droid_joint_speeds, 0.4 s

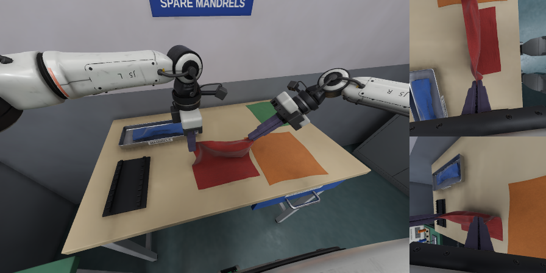R joints 105 74 -108 100 -52 63 -152, 468 -265 975, 14 62 -77, -17 -75 -64, 2. L joints 104 4 -97 79 -76 86 -15, 463 -38 977, 2 0 -100, -100 -4 -2, 2. Torso joints 352. Base. Head -12 44. Camera 150 -17 1325, 70 -15 -69, -21 -98 0

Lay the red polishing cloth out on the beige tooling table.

[-0.30, -0.31, 0.00, -0.42, 0.12, -0.16, -0.28, 1.00, -0.19, -0.10, -0.13, -0.30, -0.18, -0.16, -0.21, 1.00, 0.000, 0.000, 0.000, 0.000, 0.00, 0.00]
